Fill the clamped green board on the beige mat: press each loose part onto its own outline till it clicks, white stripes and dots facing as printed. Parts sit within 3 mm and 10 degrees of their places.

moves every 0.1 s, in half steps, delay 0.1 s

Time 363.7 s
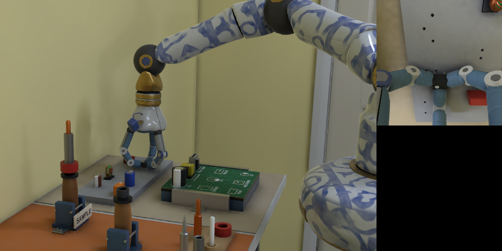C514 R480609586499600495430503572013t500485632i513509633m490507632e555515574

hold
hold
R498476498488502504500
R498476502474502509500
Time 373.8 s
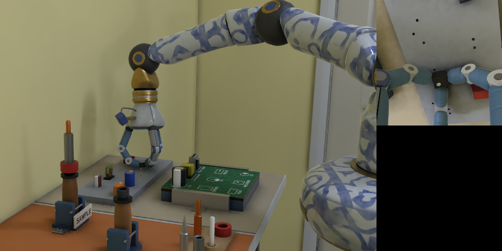C514 R480608586504598481451519585019t500481633i517511635m490509632e551521573

R494502492520474505500t500487501i510505498m485506501
R494502492518476505500t500494500i506503499
R492502492514480505500
R494502494510486506500
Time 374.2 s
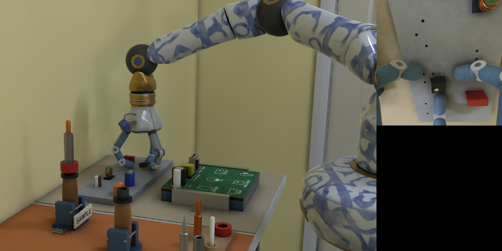C514 R478609585502600496434505575046t500468633i527515633m474515633e551515572

R498502498506492504500
hold
hold
R500498500
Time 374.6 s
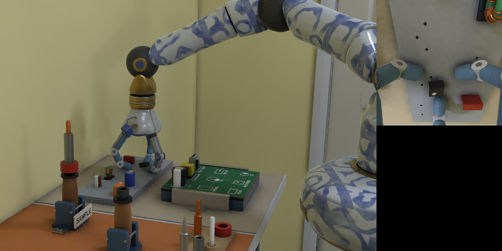C514 R478609585500600500431500572046t500469633i527516633m473516633e551514572

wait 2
R498500494
R496500488
R495496486
R498492488
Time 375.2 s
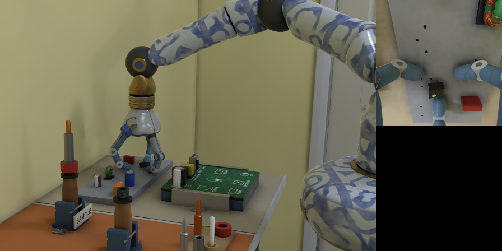C514 R477609583500600500431500572046t500469633i527516633m473516633e551514571

R500494500
R504500512m501499499
R502504510
R500504500
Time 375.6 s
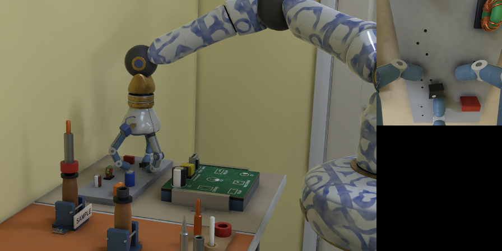C514 R478609584500600500431500572046t500469633i527516633m473516633e551514572

R496498488
R498492488
R500494500
R504500512
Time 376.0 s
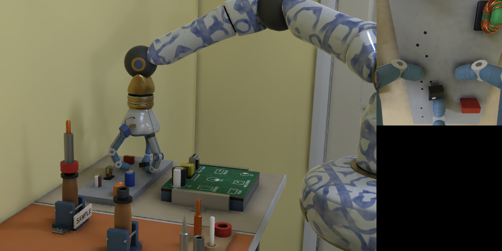C514 R477609582500600500431500572047t500469633i527516633m472516633e551514571

R502504510
R500504500
R498498490
R498494488
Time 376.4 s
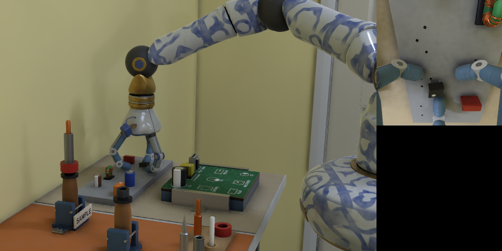C514 R477609583500600500431500572046t500469633i527516633m473515633e551514572

R500496500
R502500512
R502504510
R500504498
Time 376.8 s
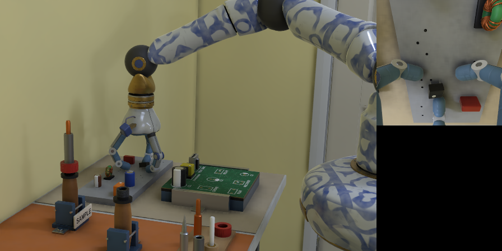C514 R478609584500600500431500572046t500469633i527516633m473516633e551514572

R498498488
R498492488
R500496502
R502500512
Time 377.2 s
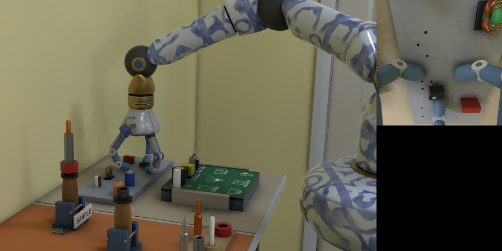C514 R477609582500600500431500572047t500469633i527516633m472516633e551514571

R502504510
R500504498
R498498490
R498494488
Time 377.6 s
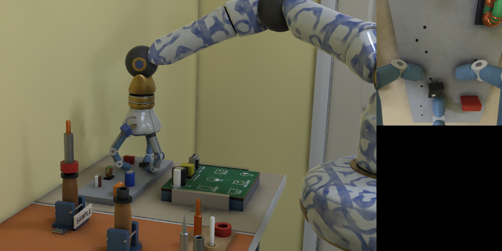C514 R477609583500600500431500572046t500469633i527516633m473515633e551514572

R500496500
R504500512
R505502514
hold
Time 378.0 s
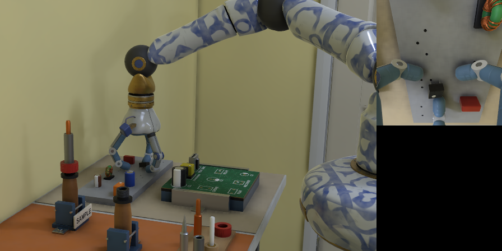C514 R477609583500600500431500572046t500469633i527516633m473516633e551514572

hold
hold
R502498504
R504500508
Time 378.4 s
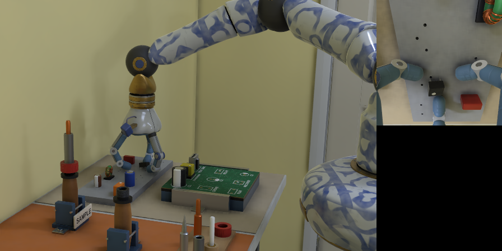C514 R478609584500600500431500572046t500469633i527516633m473515633e551514572

R506500512
R509502516
R509500518
R509502520
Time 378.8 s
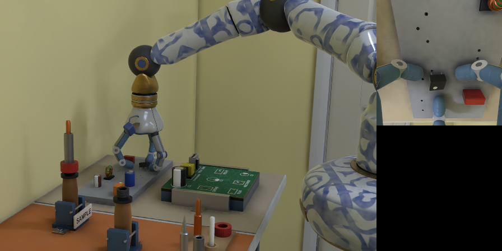C514 R479609587500600500431500572046t500469633i527516633m473515633e552515573

R509502514
R508500508
R516496501
R524494495
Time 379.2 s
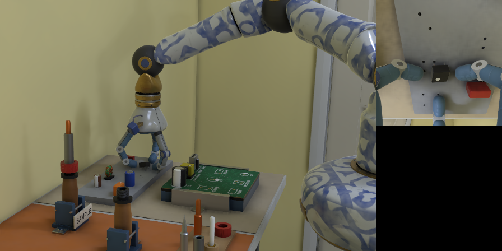C514 R482609589500600500431500572046t500469633i527516633m473515632e555514574

R508498498
R486502505
R494502500i499499499
R514496495
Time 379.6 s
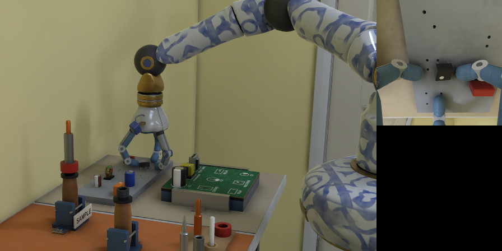C514 R482609589500600500431501572046t500469633i528516633m473515632e555514574

R506496500
R486502505
R494502500i499499500
R514496495
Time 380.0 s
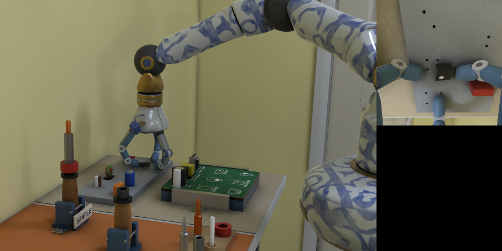C514 R481609590500600500431501572046t500469633i527516632m473515632e555514574

R506498500
R486502505
R496502500
R516496493
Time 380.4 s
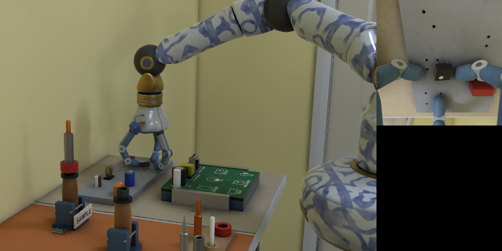C514 R482609589500600500431501572046t500469633i527516633m473515632e555514574

R506498500
R484502505
R494502500
R516496495
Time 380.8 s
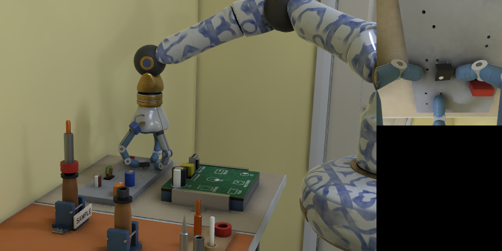C514 R482609589500600500431501572046t500469633i527516633m473515632e555515574

R506496500
R486502505
R494502500
R516496495e510482500
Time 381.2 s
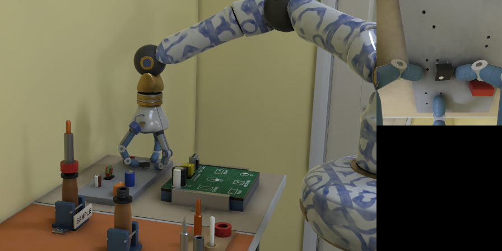C514 R482609589500600500431501572046t500469633i527516633m473515632e555515574

R506498500
R484502505
R494502500
R516496495
